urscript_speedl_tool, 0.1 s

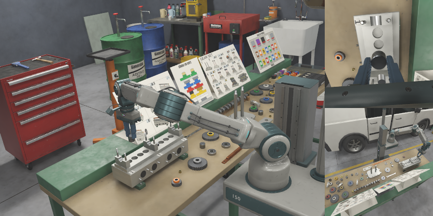R -201 680 1302, 0 100 -1, -73 1 69, 29. Base. Camera 906, -4 40 92, 100 9 0

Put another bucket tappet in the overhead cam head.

speedl(in_tool([0.000, -0.006, 0.117, 0.00, 0.00, 0.00]), a=5)
rq_move(255)
set_base([0.000, 0.000, 0.00])
